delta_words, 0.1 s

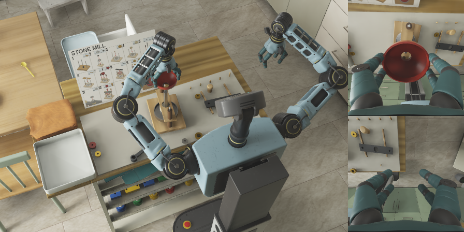R 434 1348 1186, 0 100 0, 93 0 38, 53, tips 18 -35 131, 19 35 131, -19 35 131, -19 -35 131. L -30 1353 1087, 1 100 0, 93 -1 38, 86, tips 19 52 132, 19 -51 132, -19 -51 132, -19 52 132. Base. Camera 1649, 0 83 55, 100 -1 0

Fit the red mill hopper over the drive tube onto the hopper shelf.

R right 0 open 1t500500500i500500500m500500500r500500500 L down 10 close 15t500491501i500514501m500516501r500484502 B500500500
